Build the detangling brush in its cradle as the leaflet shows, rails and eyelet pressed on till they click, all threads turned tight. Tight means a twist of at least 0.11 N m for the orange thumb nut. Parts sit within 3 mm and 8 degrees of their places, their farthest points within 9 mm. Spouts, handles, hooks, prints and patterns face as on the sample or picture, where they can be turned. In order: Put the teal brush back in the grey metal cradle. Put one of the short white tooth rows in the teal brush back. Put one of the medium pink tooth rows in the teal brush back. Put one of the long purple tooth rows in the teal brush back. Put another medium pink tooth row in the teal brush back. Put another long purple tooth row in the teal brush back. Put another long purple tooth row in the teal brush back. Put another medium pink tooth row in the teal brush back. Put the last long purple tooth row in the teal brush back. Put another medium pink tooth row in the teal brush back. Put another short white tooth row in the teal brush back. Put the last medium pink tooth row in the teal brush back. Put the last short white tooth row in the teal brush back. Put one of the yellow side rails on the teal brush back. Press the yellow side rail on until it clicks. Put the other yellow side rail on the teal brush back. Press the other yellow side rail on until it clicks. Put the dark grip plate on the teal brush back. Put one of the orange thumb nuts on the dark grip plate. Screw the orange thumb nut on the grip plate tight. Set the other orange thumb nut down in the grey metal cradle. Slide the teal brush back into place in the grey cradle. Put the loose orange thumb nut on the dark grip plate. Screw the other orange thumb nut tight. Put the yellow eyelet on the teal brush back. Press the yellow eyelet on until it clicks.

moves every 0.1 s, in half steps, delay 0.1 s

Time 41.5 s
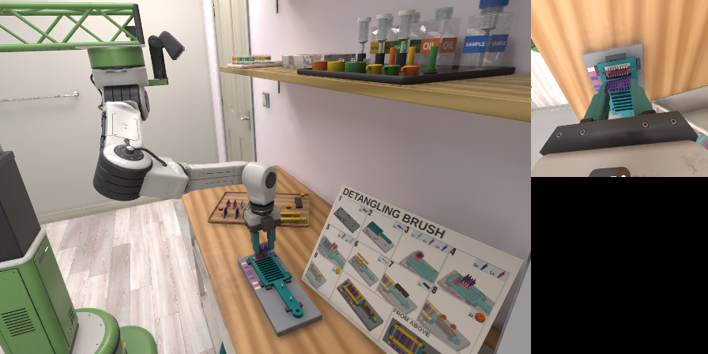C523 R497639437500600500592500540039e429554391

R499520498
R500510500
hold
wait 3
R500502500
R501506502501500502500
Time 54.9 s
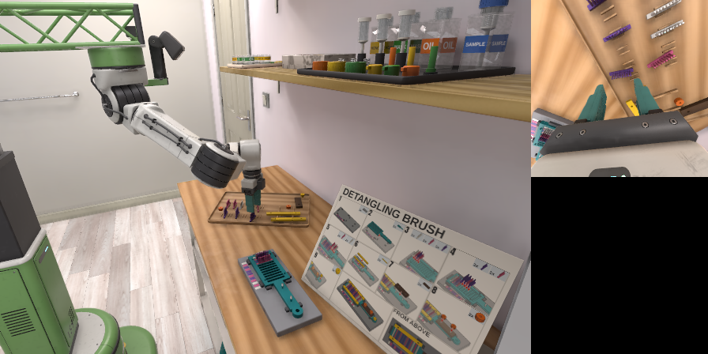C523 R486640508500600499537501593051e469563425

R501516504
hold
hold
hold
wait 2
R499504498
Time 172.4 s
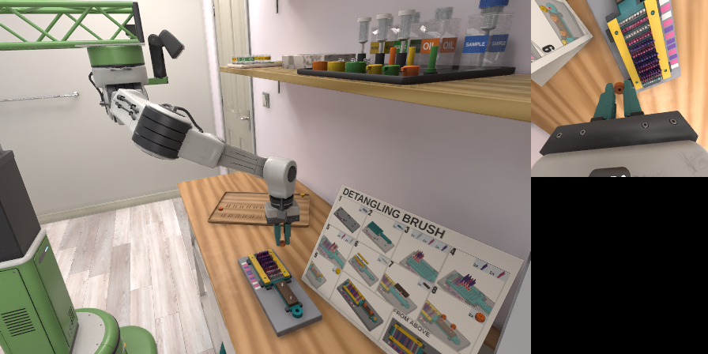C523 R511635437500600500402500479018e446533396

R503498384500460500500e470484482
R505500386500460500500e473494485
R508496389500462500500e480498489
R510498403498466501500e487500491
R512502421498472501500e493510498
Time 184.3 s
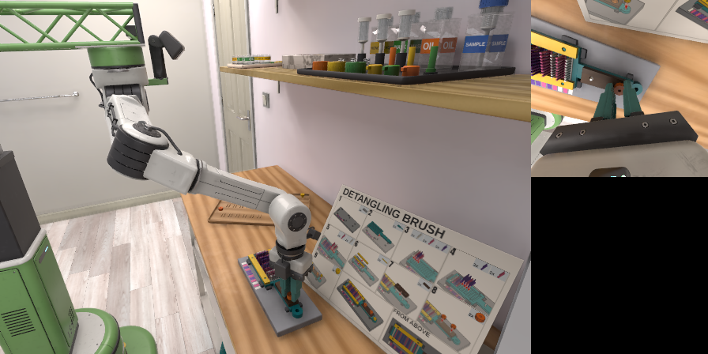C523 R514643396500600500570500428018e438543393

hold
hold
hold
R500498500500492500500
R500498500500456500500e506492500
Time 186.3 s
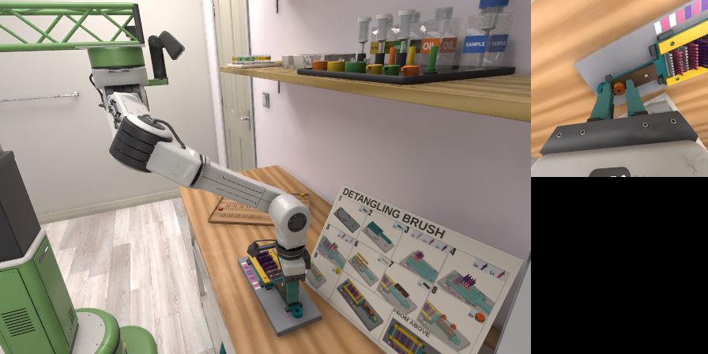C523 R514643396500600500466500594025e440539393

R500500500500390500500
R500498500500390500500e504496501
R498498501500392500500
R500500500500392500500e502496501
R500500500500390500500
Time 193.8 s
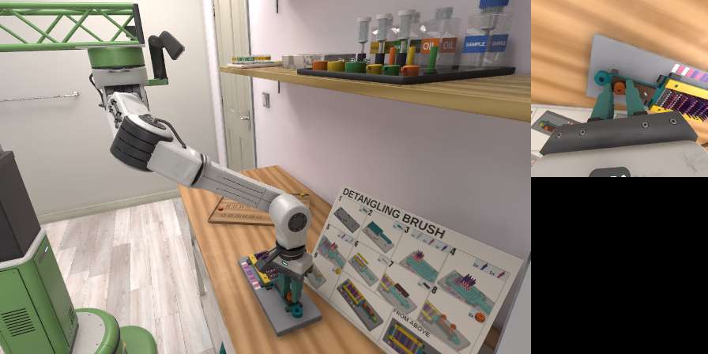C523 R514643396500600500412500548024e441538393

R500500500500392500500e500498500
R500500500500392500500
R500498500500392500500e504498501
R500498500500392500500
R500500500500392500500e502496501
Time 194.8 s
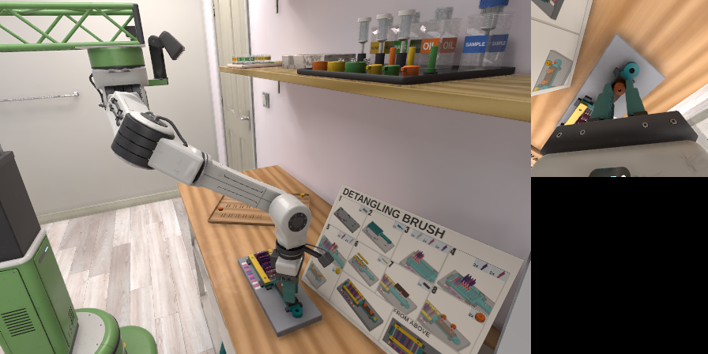C523 R514643396500600500484500401024e441538394

R500498500500488500500
hold
hold
R500500500500500500493
hold
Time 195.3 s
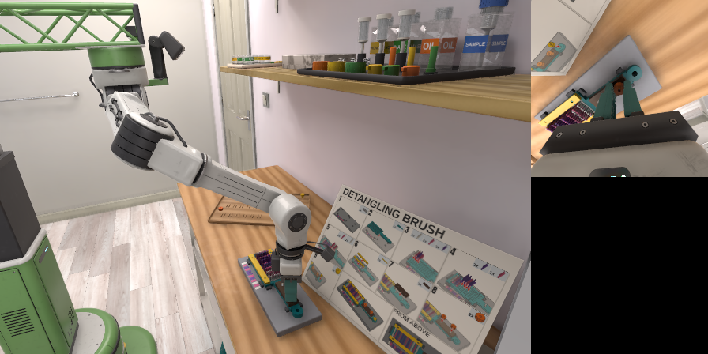C523 R514643396500600500493500400018e441538394

hold
hold
R500500500500544500500e502494501
R500500500500588500500
R500500500500608500500e498496501
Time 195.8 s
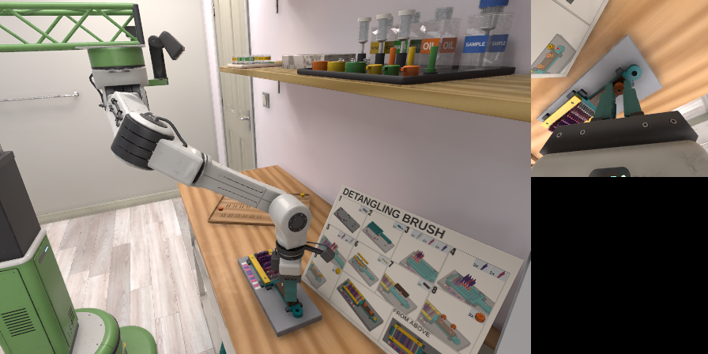C523 R514643396500600500473500404018e442538394

R500500500500608500500
R500500500500610500500
R500500500500610500500e496500499
R498500501500610500500
R498500501500610500500e500496500
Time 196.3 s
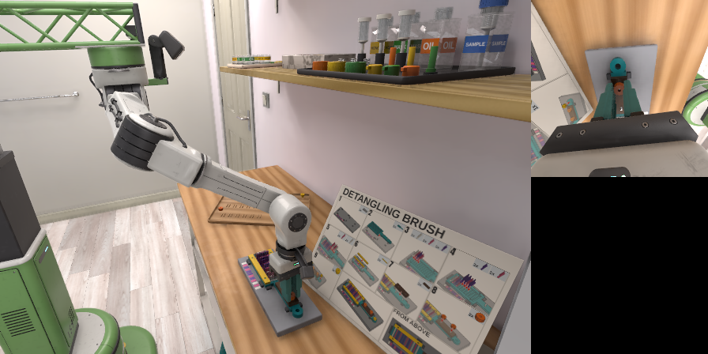C523 R514643396500600500405500469018e441538394

R500500500500610500500
R500500500500608500500
R500500500500608500500e496502499
R500500500500610500500
R500500500500610500500e500500500
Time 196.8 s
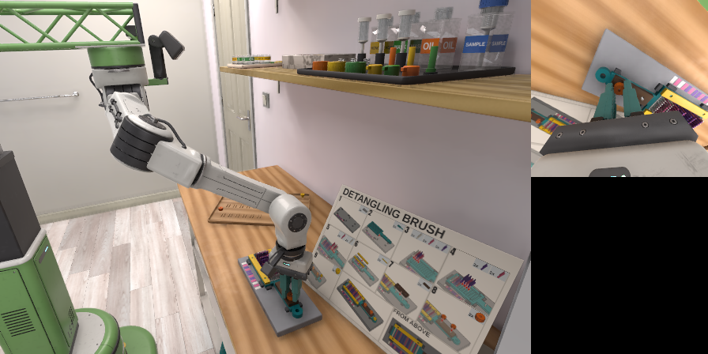C523 R514643396500600500421500562018e441539393

R500500500500610500500
R498500501500610500500
R498500501500610500500e498502499
R498500501500608500500
R500500500500608500500
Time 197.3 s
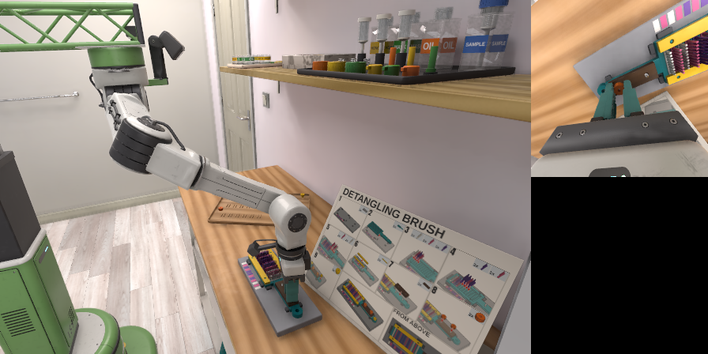C523 R514643396500600500509500600018e440540393

R500500500500610500500e500502500
R500500500500610500500
R500500500500610500500
R500500500500610500500e496506499
R500500500500610500500
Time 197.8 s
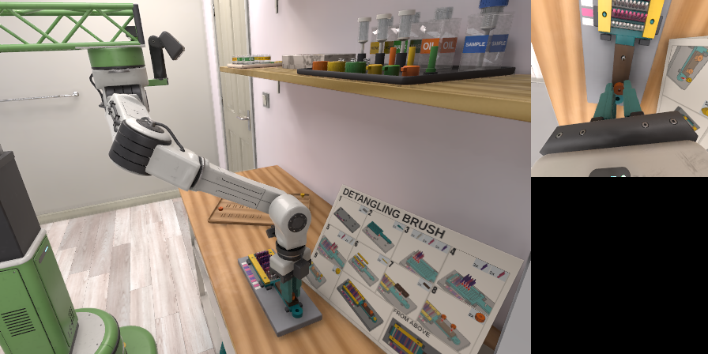C523 R514643396500600500583500557018e440541393

R500500500500610500500e500504500
R498500501500610500500
R498500501500610500500e496502499
R500500500500610500500
R500500500500602500510
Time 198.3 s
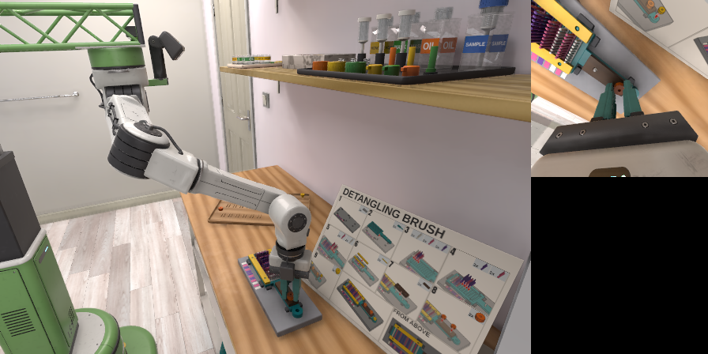C523 R514643396500600500588500453018e439542393

R500500500500566500507
Re500496500
hold
hold
hold
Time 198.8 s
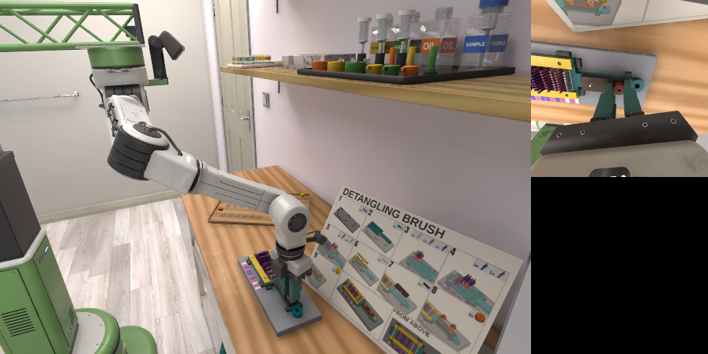C523 R514643396500600500564500423025e439543393

R500498500500492500500
R500498500500456500500
R500498500500416500500e504492501
R500500500500396500500
R500500500500392500500
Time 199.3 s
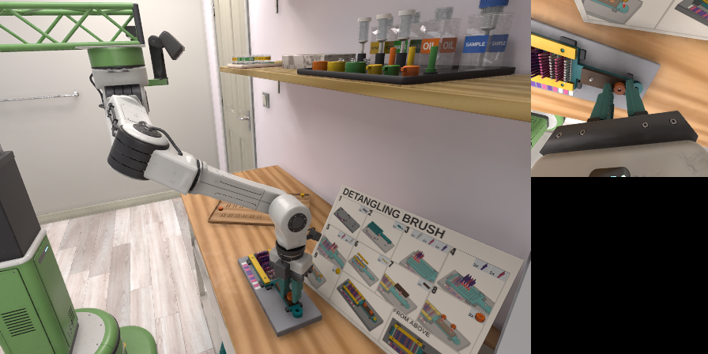C523 R514643396500600500589500454025e439542393

R500500500500390500500e504494501
R500498500500390500500
R500498500500390500500e504492501
R498500501500390500500
R500500500500390500500e502492501
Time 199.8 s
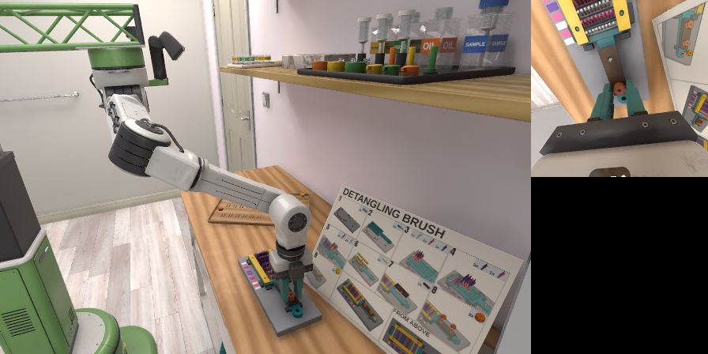C523 R514643396500600500587500549025e440541393

R500500500500390500500
R500498500500390500500e507490502
R501500502500390500500
R500498500500390500500
R500500500500390500500e504500501
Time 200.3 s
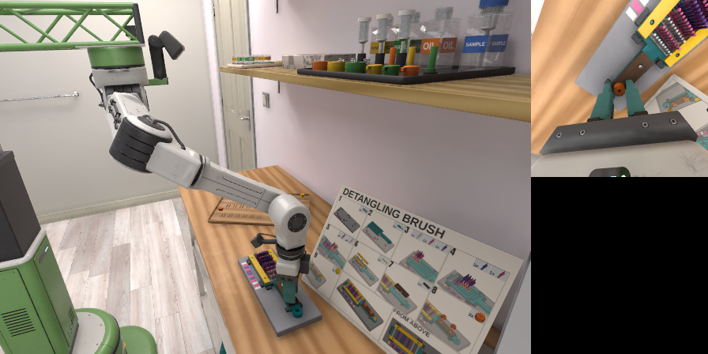C523 R514643397500600500507500600025e440540393

R500498500500390500500
R500498500498390501500e502492501
R498498501500390500500
R500500500500390500500e502494501
R500502500500390500500
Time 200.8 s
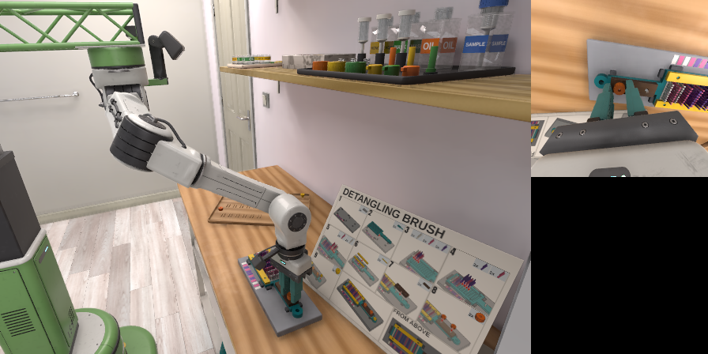C523 R514643396500600500427500568025e441539393

R500500500500390500500
R500498500500390500500e504498501
R500498500500390500500
R500498500500390500500e502492501
R498500501500390500500
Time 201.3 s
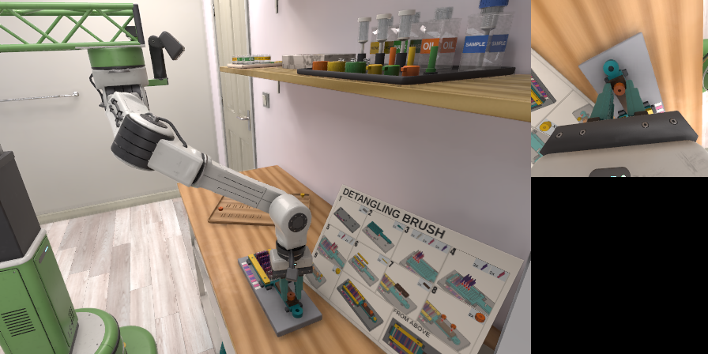C523 R514643396500600500403500476025e441538394

R500500500500390500500
R500500500500396500475e500500500
R500500500500428500500
R500498500500464500500
R500500500500488500500
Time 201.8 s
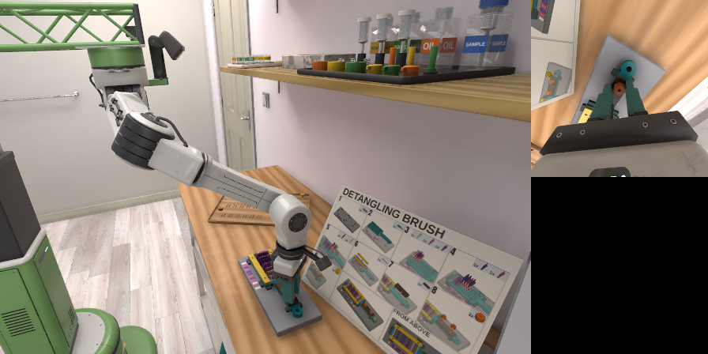C523 R514643396500600500459500409019e442538394

hold
hold
hold
hold
R500498500500544500500e500498500
R500500500500588500500
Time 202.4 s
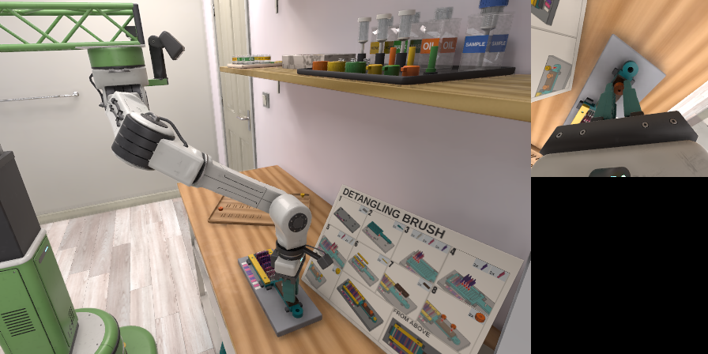C523 R514643396500600500452500412018e442538394

R500500500500610500500e498496501
R500500500500612500500
R500500500500612500500
R500500500500612500500e498504499
R498500501500612500500
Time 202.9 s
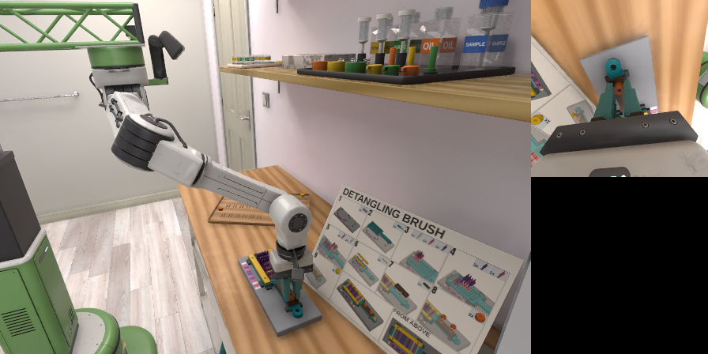C523 R514643396500600500400500493018e441539394

R498500501500610500500e500496500
R500500500500610500500
R500500500498612501500
R500500500498612501500e500504500
R500500500500612500500
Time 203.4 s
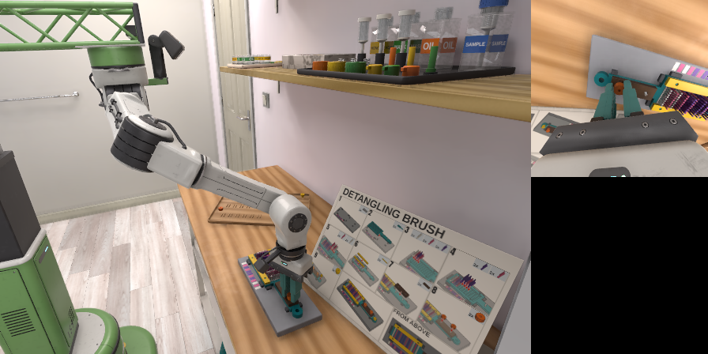C523 R514643396500600500440500580018e441539393

R498500501500612500500e498502499
R498500501500612500500
R498502501500612500500e500502500
R500502500500612500500
R500502500500610500500
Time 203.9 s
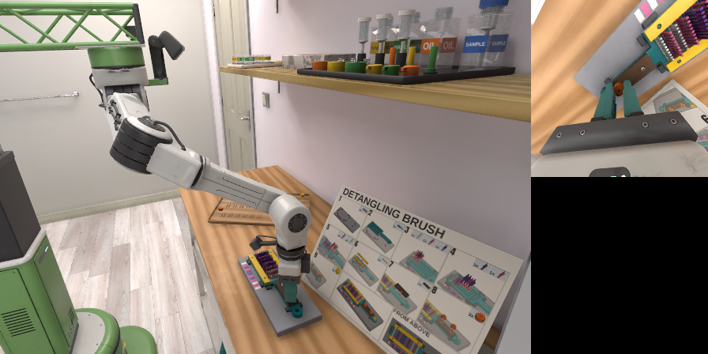C523 R514643396500600500535500594018e440540393

R500502500500610500500e496504499
R500502500500612500500
R500502500500612500500e500504500
R500502500500612500500
R500502500500612500500e500508500
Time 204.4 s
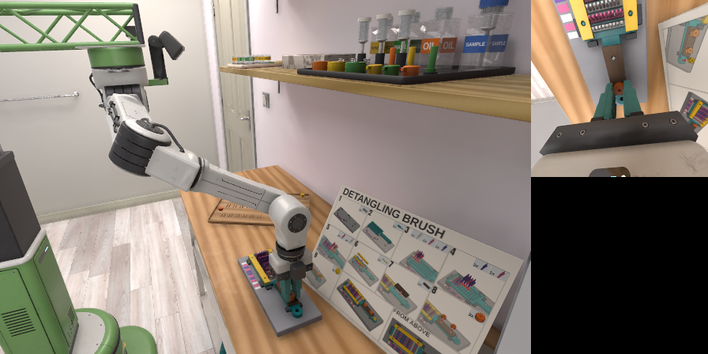C523 R514643396500600500595500531018e440541393

R501502502500614500500
R501502502500606500500e498506501
R500502500499568498500
R500502500500530500500
R500502500500508500500
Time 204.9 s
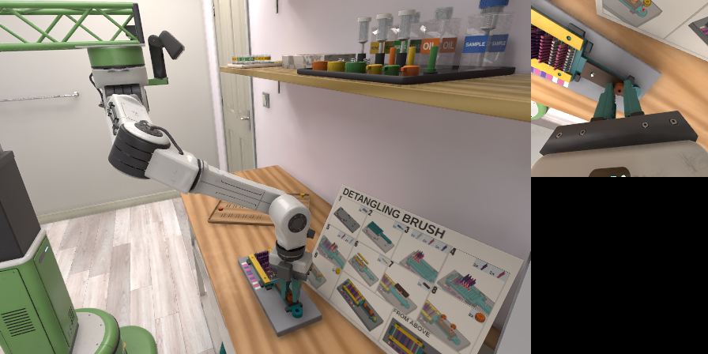C523 R514643396500600500588500453018e439543393

hold
hold
R500502500500538500500
R500502500500570500500e500506500
R500502500500558500500
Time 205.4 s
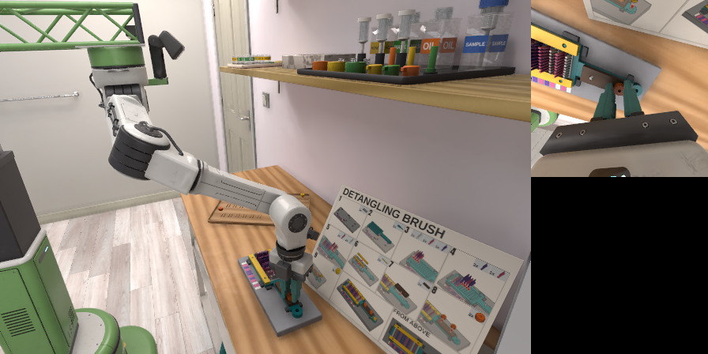C523 R514643396500600500579500438018e439543393

hold
hold
hold
R500486500
R499470502
R496460516500494500500
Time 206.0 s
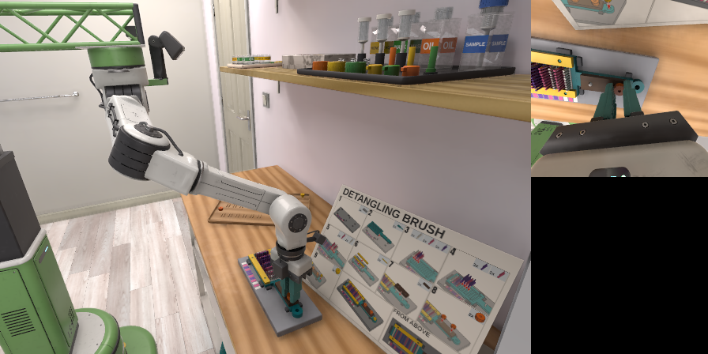C523 R514642396500600499567500426018e438542392

R493462538502486499500
R489476566502474499500e494476495
R482490587502466501500e504482501
R480498600501462502500e512492505
R479500602501462502512e514494506
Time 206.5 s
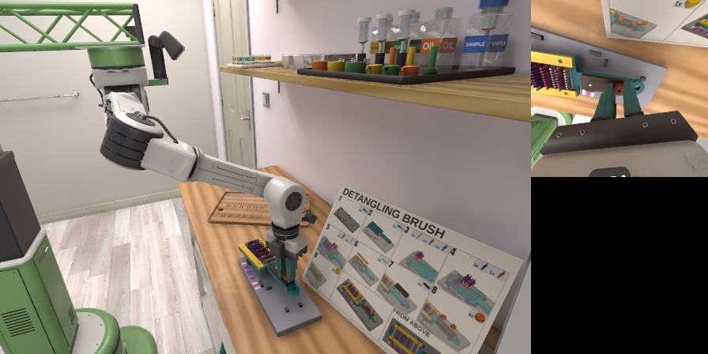C523 R511636411500600499580499441018e438536392

R479500602502460501500e517494507
R478498601502460501500e524496511
R476498601502460501500e525502513
R474502602502460501500e530504516
R474500600500460500500e525520515
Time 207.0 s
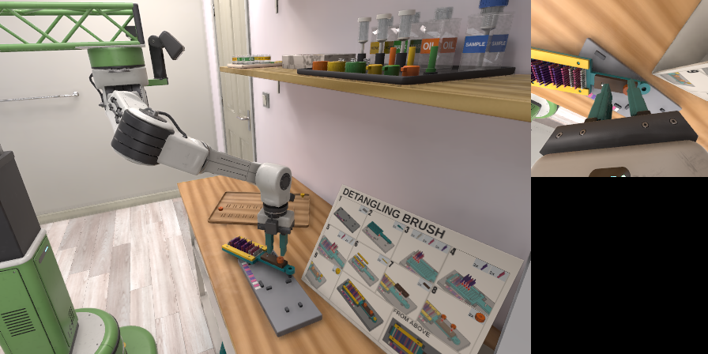C523 R505636438500600500596500473030e444536395

R474500600500460500500e524538518
R472498600500462500500
R471500598502462499500
R467502598500460500500
R464500596500460500500e539530534
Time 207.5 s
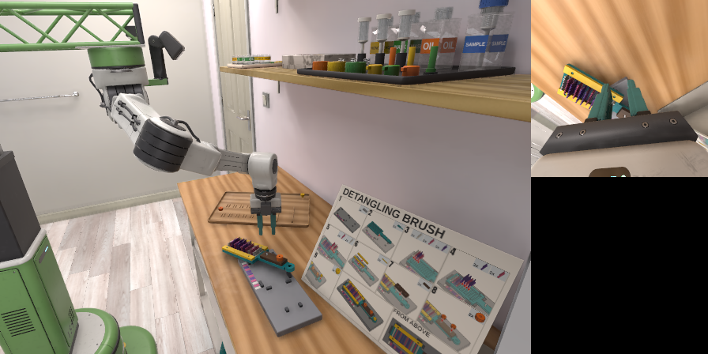C523 R498636464500600500600500508030e453543401

R460500596501460502500e533540532
R457500594501460502500e539534538
R455498593500460500500e547520546
R452498592500462500500e551514552
R449500588500462500500e550516556
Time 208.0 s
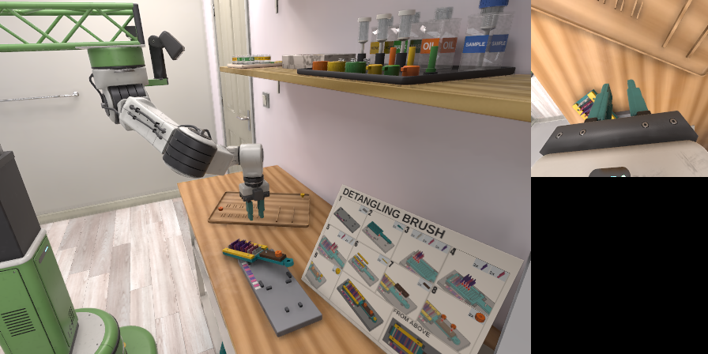C523 R487636488500600499590500544030e464550412

R445502588500460500500e549518560
R442500584500460500500e547520565
R439498583501460502500e546518570
R434500580501460502500e543518575
R431500577502460499500e541516580
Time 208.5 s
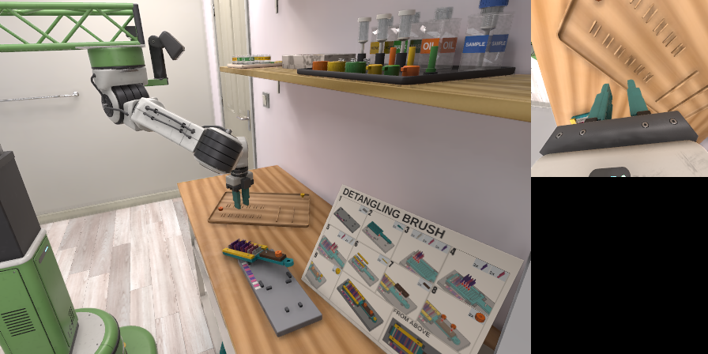C523 R472636511500600500569500573030e476555430

R428500572502462499500
R426502568500462500500
R434512557500466500500
R445526546500472500500e498558555
R463540530500482500500e484564532
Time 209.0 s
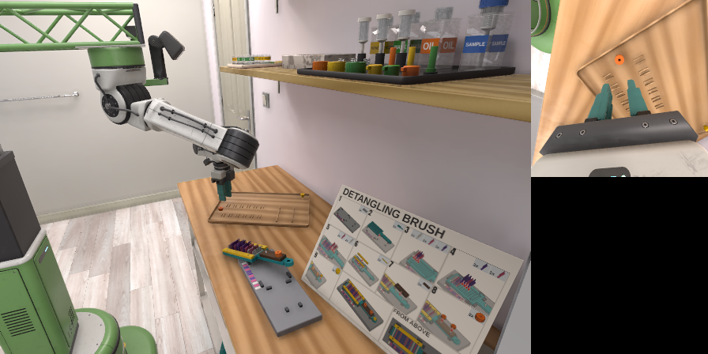C523 R454638528500600500541500591030e482564450

R476546518500490500500e485548519
R490538507500496500500e492524509
R496524501
R500510500
hold
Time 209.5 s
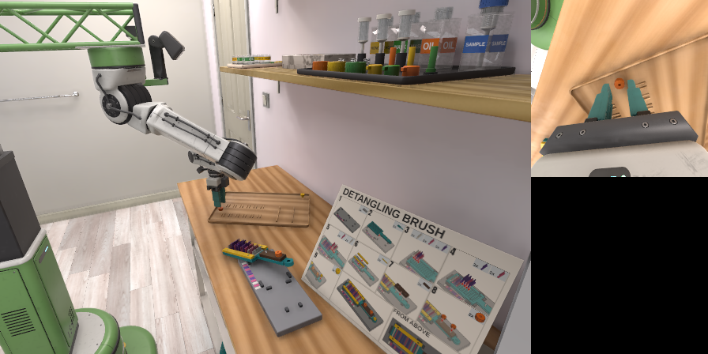C523 R449647531500600500535500594030e479571453

hold
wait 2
R500508500
R500518500
R499522498
R499520498
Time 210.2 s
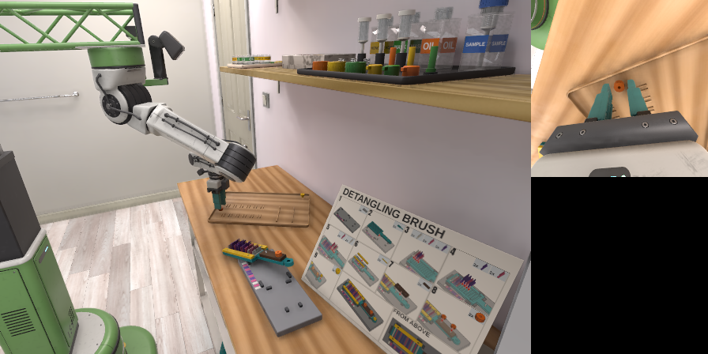C523 R449650531500600500535500594030e479573453

R500512500
hold
hold
R500500500500500500484
hold
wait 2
